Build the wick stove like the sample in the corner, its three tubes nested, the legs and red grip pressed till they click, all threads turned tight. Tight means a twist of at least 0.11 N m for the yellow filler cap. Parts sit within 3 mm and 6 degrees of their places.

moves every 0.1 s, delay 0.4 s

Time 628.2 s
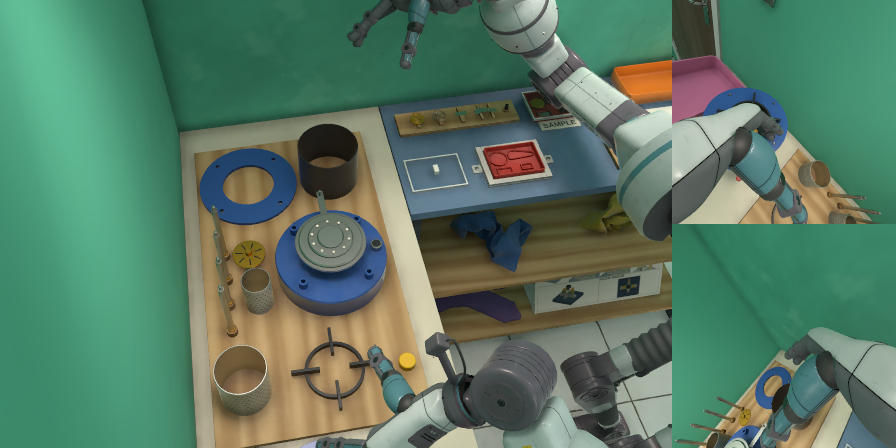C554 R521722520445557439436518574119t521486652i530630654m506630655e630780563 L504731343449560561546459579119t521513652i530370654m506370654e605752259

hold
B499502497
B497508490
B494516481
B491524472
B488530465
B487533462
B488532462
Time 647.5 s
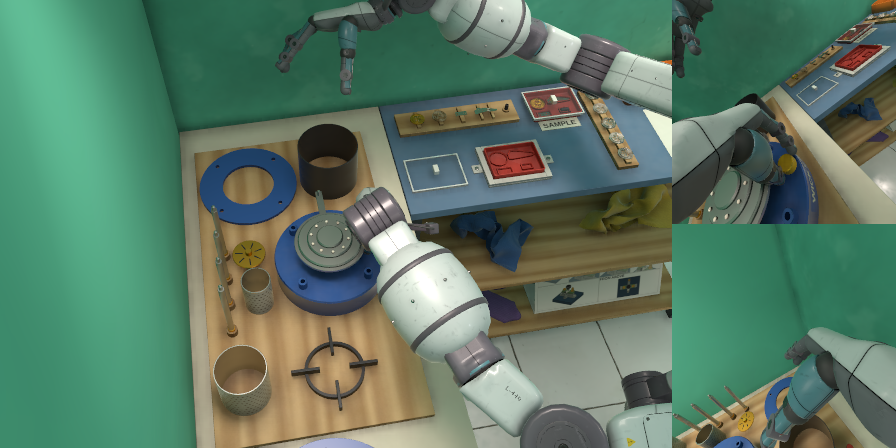C554 R488733514462564433413499549119t521486652i530630654m506630655e636750536 L517785450500600500506500400006t503461654i543425655m509444587e577742331

Lt510498499i491503499
Lt504489498i497511498
Lt502485498i501516497
Lt498486498i502515497
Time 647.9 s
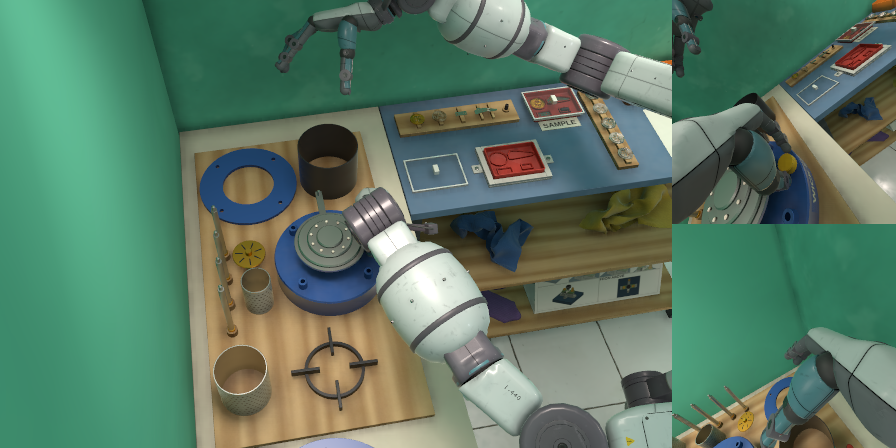C554 R488733514462564433413499549119t521486652i530630654m506630655e636750536 L517785450500600500507500400020t520470653i525416655m509444587e577742332

hold
Lt496485497i504514496
Lt496484497i505515496
Lt495483497i506516496
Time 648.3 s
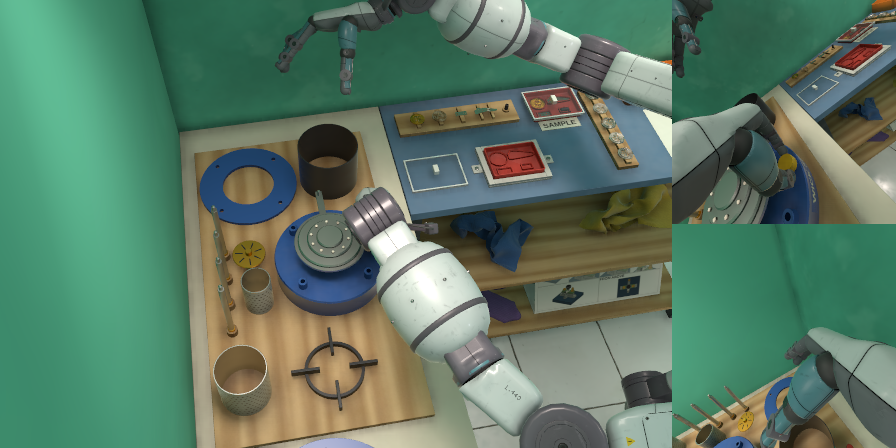C554 R488733514462564433413499549119t521486652i530630654m506630655e636750536 L517785450500600500506500400014t521467653i524420655m509444587e577742332

Lt497482497i506516496
Lt498481498i505517496
Lt499481498i502517496
Lt501481498i499517496
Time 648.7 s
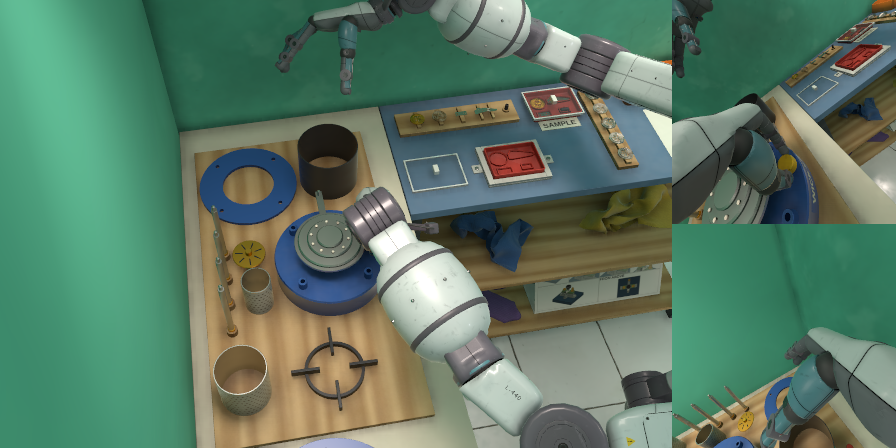C554 R488733514462564433413499549119t521486652i530630654m506630655e636750536 L517785450500600500507500400013t514466653i529421655m509444587e577742332

Lt496497500i503503500
Lt496500500i505499500
Lt496502500i504497500
Lt500504499i500494499
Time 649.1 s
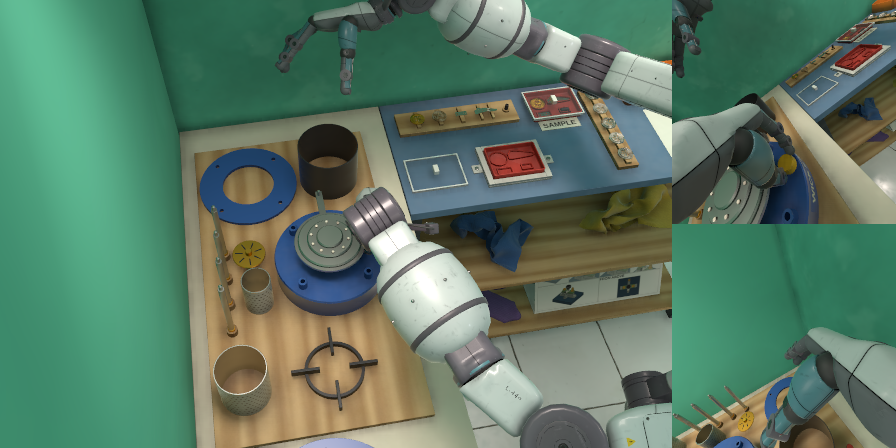C554 R488733514462564433413499549119t521486652i530630654m506630655e636750536 L517785450500600500507500400004t505460653i539427655m509444587e577742331

Lt507508499i491491500
Lt515510499i484490500
Lt517509500i483493500
Lt513502499i489500499
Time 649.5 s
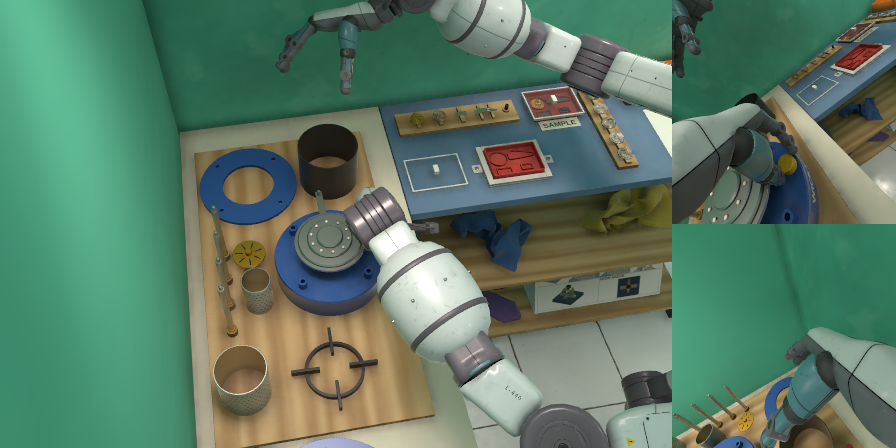C554 R488733514462564433413499549119t521486652i530630654m506630655e636750536 L517785450500600500507500400006t503461654i543425655m509444587e577742331

L501500500t506492499i495509499
Lt503485498i500515498
Lt499485497i502516497
Lt498486497
